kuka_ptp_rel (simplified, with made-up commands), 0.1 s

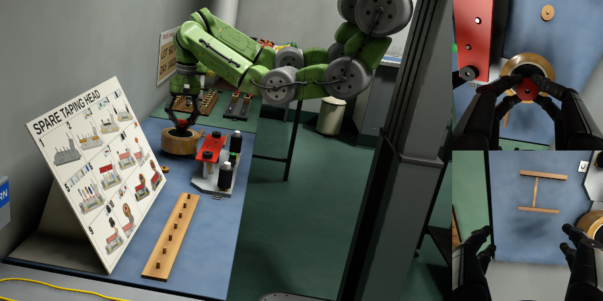R joints 0 3 62 48 119 149 22, 555 -197 130, 0 0 -100, -13 99 0, 116, tips 19 -67 147, 18 66 147, -18 66 147, -18 -66 147. L joints -21 16 42 52 123 144 -23, 554 13 104, -1 0 -100, 98 21 0, 11, tips 19 12 145, 18 -15 146, -18 -14 145, -18 15 146. Torso joints 776. Base. Camera 321 1301 525, 6 -93 -35, -99 -12 13

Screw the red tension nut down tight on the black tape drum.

L: PTP_REL {A1 0.06, A2 -0.79, A3 2.01, A4 -1.78, A5 1.04, A6 -1.09, A7 -11.10}
L: GRIP(0.0)
